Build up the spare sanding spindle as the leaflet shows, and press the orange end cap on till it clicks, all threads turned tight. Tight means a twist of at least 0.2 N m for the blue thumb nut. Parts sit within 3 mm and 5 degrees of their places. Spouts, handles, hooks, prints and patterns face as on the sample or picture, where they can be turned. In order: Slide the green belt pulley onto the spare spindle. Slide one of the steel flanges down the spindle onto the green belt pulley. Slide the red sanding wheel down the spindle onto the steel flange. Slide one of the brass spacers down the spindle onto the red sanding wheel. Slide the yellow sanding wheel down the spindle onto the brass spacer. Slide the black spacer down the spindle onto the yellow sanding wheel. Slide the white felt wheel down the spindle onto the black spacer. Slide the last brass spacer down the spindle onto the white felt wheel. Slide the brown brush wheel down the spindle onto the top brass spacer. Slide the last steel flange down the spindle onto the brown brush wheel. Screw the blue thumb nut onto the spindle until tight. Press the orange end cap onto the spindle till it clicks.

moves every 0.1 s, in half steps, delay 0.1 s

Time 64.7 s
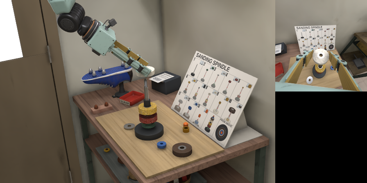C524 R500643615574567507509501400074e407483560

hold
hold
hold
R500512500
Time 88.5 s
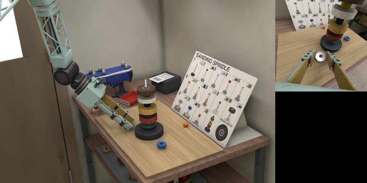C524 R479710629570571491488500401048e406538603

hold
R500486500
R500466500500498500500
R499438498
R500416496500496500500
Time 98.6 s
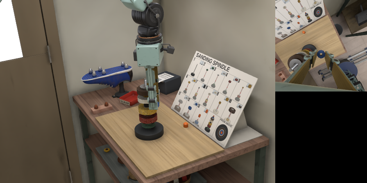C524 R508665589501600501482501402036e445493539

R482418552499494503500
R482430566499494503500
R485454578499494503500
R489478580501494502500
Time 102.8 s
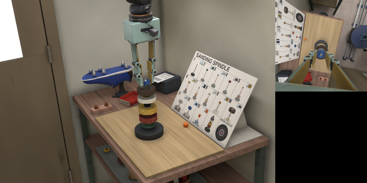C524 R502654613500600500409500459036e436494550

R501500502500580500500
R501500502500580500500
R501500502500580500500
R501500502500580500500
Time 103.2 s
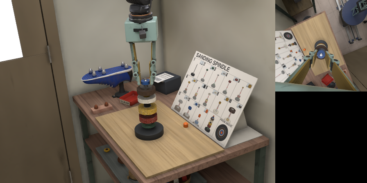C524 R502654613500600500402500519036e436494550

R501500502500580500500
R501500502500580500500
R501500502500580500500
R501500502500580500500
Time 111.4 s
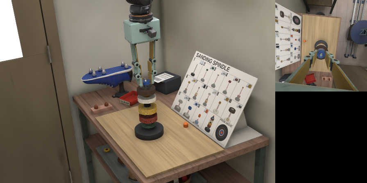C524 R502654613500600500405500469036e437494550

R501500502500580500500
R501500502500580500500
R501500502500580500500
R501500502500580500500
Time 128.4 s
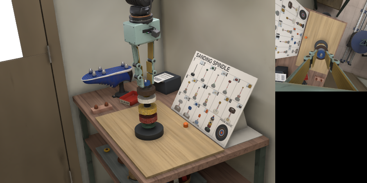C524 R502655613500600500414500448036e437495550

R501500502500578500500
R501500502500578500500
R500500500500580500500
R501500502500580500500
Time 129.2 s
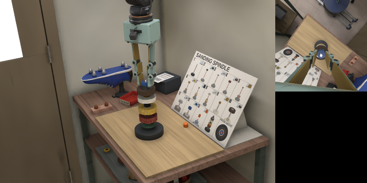C524 R501655613500600500422500563036e437495550

R501500502500580500500
R501500502500580500500
R501500502500580500500
R500500500500580500500
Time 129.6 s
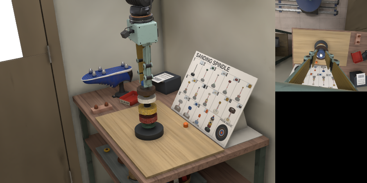C524 R501655614500600500473500596036e437495550

R500500500500580500500
R500500500500580500500
R500500500500580500500
R500500500500580500500
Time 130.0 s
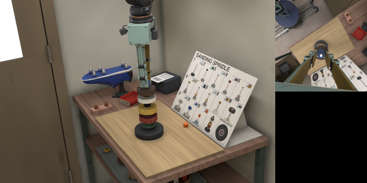C524 R501655614500600500533500594036e437495550

R500500500500580500500
R500500500500580500500
R500500500500580500500
R500500500500578500500
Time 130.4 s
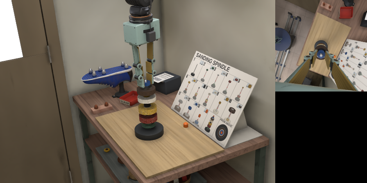C524 R501655614500600500581500558036e437495550

R500500500500580500500
R500500500500580500500
R500500500500580500500
R500500500500578500500
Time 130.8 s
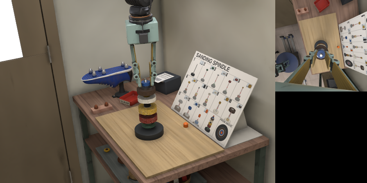C524 R502656614500600500600500501036e437495550

R500500500500576500500
R500500500500566500512
R500500500500540500500
R500500500500508500500
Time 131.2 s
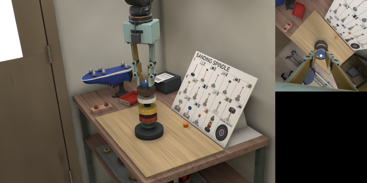C524 R502656614500600500587500451036e437495550

R500500500500468500500
R500500500500438500500
R500500500500424500500
R500500500500420500500
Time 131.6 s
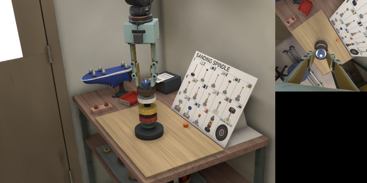C524 R502656614500600500597500478048e437495550

R500500500500420500500
R500500500500420500500
R500500500500418500500
R500500500500418500500
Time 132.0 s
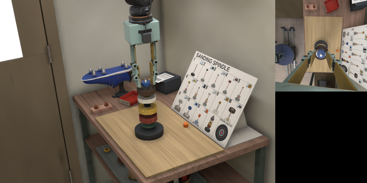C524 R502656614500600500592500538048e437495550

R500500500500420500500
R500500500500420500500
R500500500500420500500
R500500500500420500500
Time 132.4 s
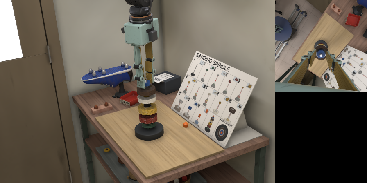C524 R502656614500600501553500585048e437495550

R500500500500420500500
R500500500500418500500
R500500500499420498500
R500500500499420498500
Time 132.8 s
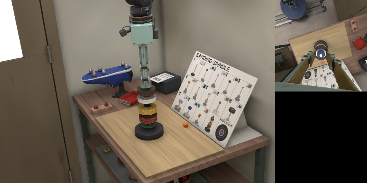C524 R502656614500600501494499600048e437495550

R500500500500420500500
R500500500500420500500
R500500500500420500500
R500498500500420500500
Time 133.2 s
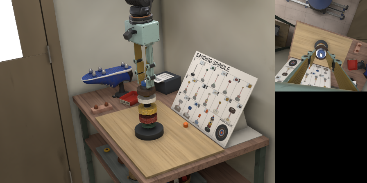C524 R502656614500600500437500578048e437495550

R500500500500418500500
R500500500500420500500
R500500500500426500500
R500500500500436500484
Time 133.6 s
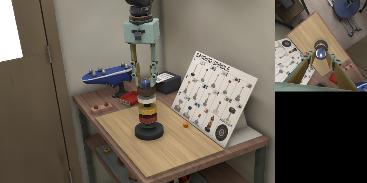C524 R502655614500600500404500528048e437495550

R500500500500462500500
R500500500500484500500
hold
hold
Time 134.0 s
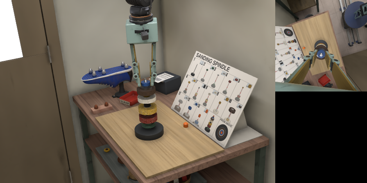C524 R502655614500600500400500502037e437495550

hold
R500500500500502500494
hold
hold
R500500500500530500500
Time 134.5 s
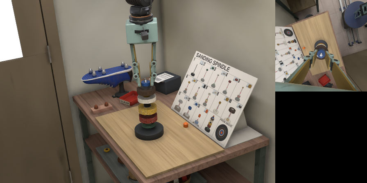C524 R502655614500600500400500503036e437495550

R500500500500560500500
R500500500500574500500
R500500500500578500500
R500500500500580500500
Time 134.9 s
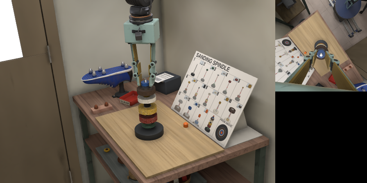C524 R502655614500600500408500539036e437495550

R500500500500582500500
R500500500498580501500
R500500500498580501500
R500500500500580500500
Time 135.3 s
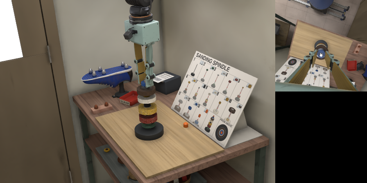C524 R502655614500600500447500585036e437495550

R498500501500580500500
R498500501500582500500
R498500501500580500500
R498500501500580500500
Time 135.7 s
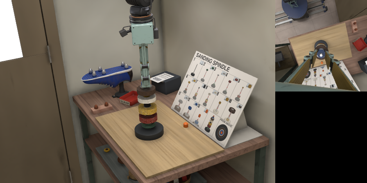C524 R502656614500600500506500600036e437495550

R498500501500582500500
R498500501500578500500
R498500501500574500500
R498500501501562502500
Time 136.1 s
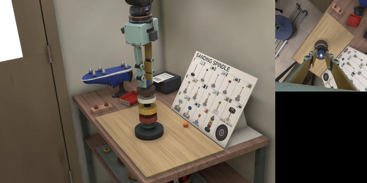C524 R502656613500600500562500578036e437495550

R499500503501544502500
R499500503500528500500
R499500503500518500500
R499502503500512500500
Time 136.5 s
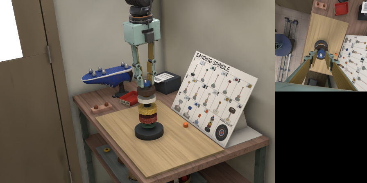C524 R502656613500600500586500551036e437495550

R499502503501510502500
R499502503501508502500
R499502503500508500500
R499502503500510500500
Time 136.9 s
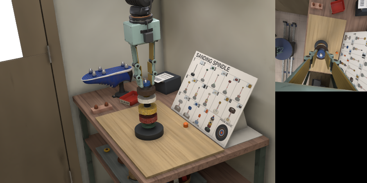C524 R502656613500600500590500543036e437495550

R499502503501510502500
R499502503501510502500
R499502503500510500500
R499502503500510500500
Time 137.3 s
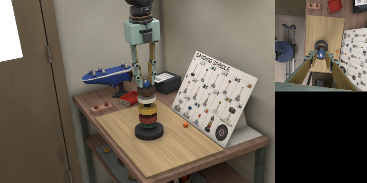C524 R502656613500600500593500536036e437495550

R499502503501508502500
R501502502501514502500
R499502503500524500500
R499502503500524500500
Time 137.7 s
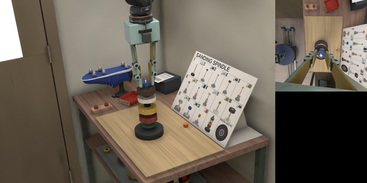C524 R502656613500600500596500528036e437495550

R499502503503516501500
R501502502503512501500
R501502502500510500500
R499502503500510500500
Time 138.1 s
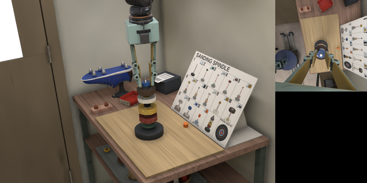C524 R502656613500600500599500515036e437495550

R500500500500500500500
hold
hold
hold
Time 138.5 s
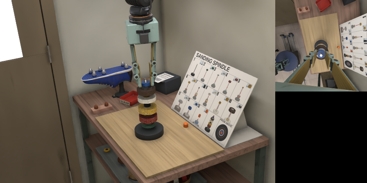C524 R502656613500600500599500512036e437495550

hold
R500500500500506500500
R500500500500512500500
R500500500500516500500
R500500500500518500500
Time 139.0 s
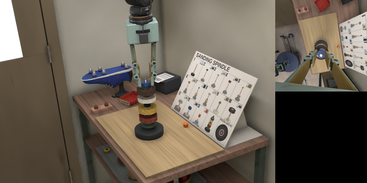C524 R502656613500600500600500508036e437495550

R500500500500514500500
R500500500500506500515
R500500500500506500500
hold
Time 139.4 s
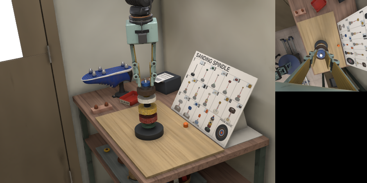C524 R502656613500600500600500501036e437495550

R500500500500504500500
hold
hold
hold
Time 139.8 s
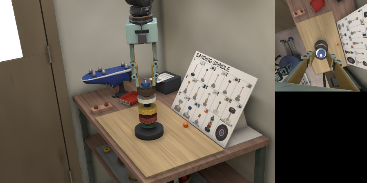C524 R502656613500600500600500498052e437495550

hold
R500484500
R501468502
R499458505
R500460516500502500500
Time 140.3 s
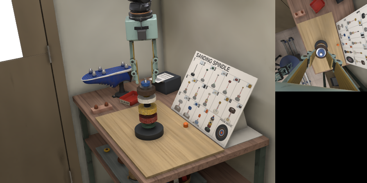C524 R502651614500600500600500498052e436493549

R509474539500508500500
R520492560500512500500
R539524563498514501500
R555548551500516500500
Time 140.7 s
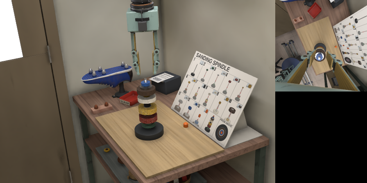C524 R504647623500600500600500492052e435495552

R566566534502520499500
R570574517503522498497
R569576504503522498500
R569578495503520498500
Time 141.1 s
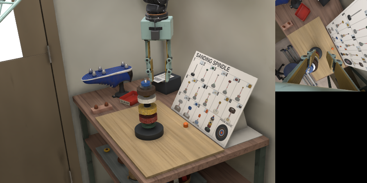C524 R518660629498600499597501477050e446512560

R567580489502520496497
R566580483502522496494
R561582481502522496500
R556582477501520495500
